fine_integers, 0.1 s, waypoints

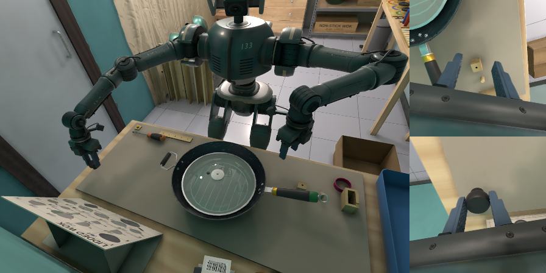R 629 -447 74, 17 1 -99, -10 99 -1, 36. L 412 292 179, -1 -4 -100, -86 51 -1, 49. Base. Camera 951 280 748, -63 -35 -69, -39 91 -10
62948,-44714,7414,-1528,29667,-7,3599,41237,29198,17908,15449,-27001,401,4888,0,0,0

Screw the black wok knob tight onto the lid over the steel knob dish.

61924,-39197,12829,-6977,29395,-42,3242,48436,31906,17909,19441,-23799,1030,4888,-9,-17,0
